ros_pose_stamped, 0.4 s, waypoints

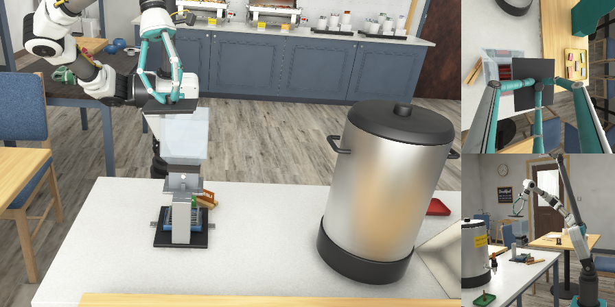R 649 4 420, 45 19 -87, 75 -62 24, 19, tips 0 -15 198, 12 8 199, -15 9 199. Base. Camera 1494 -2 700, -88 17 -45, 15 99 8
pose: {position: {x: 0.6494, y: 0.0035, z: 0.4197}, orientation: {x: 0.864, y: 0.436, z: 0.250, w: 0.014}}
gripper: {position: 0.0187}
thumb: {thumb_x: 0.0000, thumb_y: -0.0154, thumb_z: 0.1982}
index: {index_x: 0.0124, index_y: 0.0077, index_z: 0.1986}
middle: {middle_x: -0.0149, middle_y: 0.0089, middle_z: 0.1993}
base: {forward: 0.0000, left: 0.0000, turn_left: 0.000}

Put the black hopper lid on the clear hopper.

pose: {position: {x: 0.5931, y: 0.0415, z: 0.4060}, orientation: {x: 0.864, y: 0.436, z: 0.251, w: 0.015}}
gripper: {position: 0.0044}
thumb: {thumb_x: 0.0000, thumb_y: 0.0012, thumb_z: 0.1927}
index: {index_x: -0.0092, index_y: -0.0052, index_z: 0.1889}
middle: {middle_x: 0.0100, middle_y: -0.0060, middle_z: 0.1883}
